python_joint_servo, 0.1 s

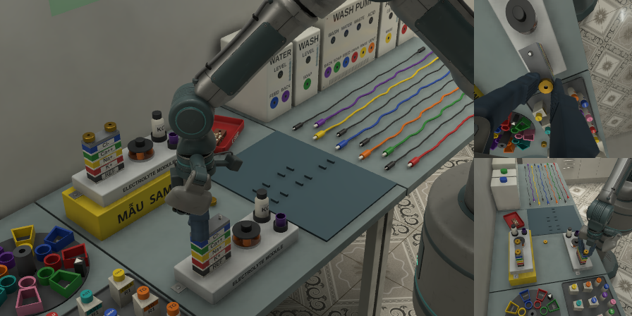R joints -27 38 99 5 43 -9, 532 274 144, -2 6 -100, -54 84 6, 24. Torso joints 264. Base. Camera 46 1115 943, 36 -75 -55, -91 -42 -2
arm.servo_j([-0.474, 0.658, 1.720, 0.087, 0.758, -0.164])
arm.gripper.move(0.024)
torso.move(0.264)
base.move(0.000, 0.000, 0.000)

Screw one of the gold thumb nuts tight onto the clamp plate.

arm.servo_j([-0.475, 0.660, 1.718, 0.085, 0.747, 0.075])
arm.gripper.move(0.012)
